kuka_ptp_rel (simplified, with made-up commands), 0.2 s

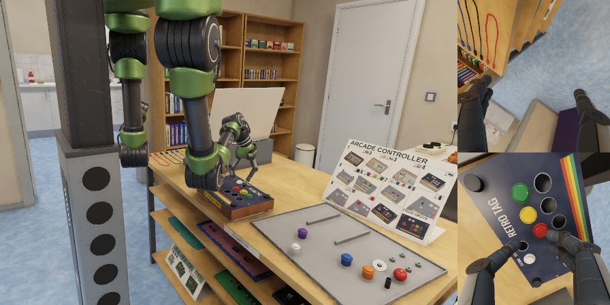R joints -40 14 98 -29 -94 -125, 471 57 911, -11 3 -99, -92 37 12, 40, tips 0 -30 146, 12 27 147, -12 27 147. L joints 69 -9 127 -30 -114 -46, 165 595 941, 16 53 -83, -85 -36 -39, 126, tips 0 75 145, 12 -74 147, -12 -74 147. Torso joints 665. Base. Camera -236 -837 1366, 55 78 -29, 82 -57 4

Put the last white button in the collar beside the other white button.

R: PTP_REL {A1 3.23, A2 -3.96, A3 4.74, A4 -1.88, A5 -1.89, A6 1.26}
R: GRIP(39.7)
L: PTP_REL {A1 -0.02, A2 0.09, A3 -0.15, A4 0.00, A5 0.02, A6 0.03}
